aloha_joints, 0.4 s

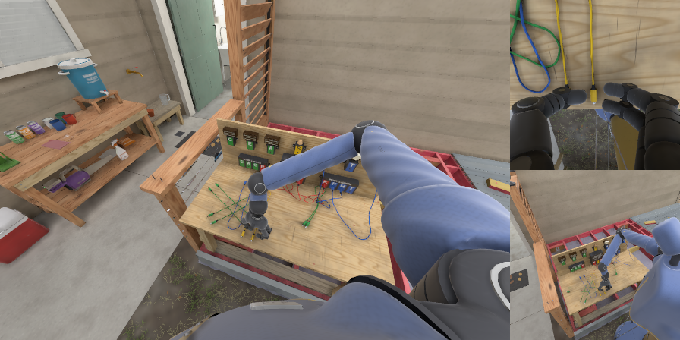R joints 75 34 -114 120 -64 -28 -60, 516 -104 45, 3 5 -100, -62 -78 -6, 24, tips 0 -24 159, 15 22 160, -15 23 160. Torso joints 914. Camera 137 -23 911, 68 -15 -72, -21 -98 0
[1.309, 0.590, -1.984, 2.087, -1.117, -0.486, -1.049, 0.16, 0.000, -0.024, 0.159, 0.015, 0.022, 0.160, -0.015, 0.023, 0.160, 0.914]

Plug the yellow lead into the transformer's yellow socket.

[1.304, 0.592, -1.983, 2.084, -1.110, -0.489, -1.056, 0.16, 0.000, -0.025, 0.159, 0.015, 0.022, 0.160, -0.015, 0.023, 0.160, 0.914]
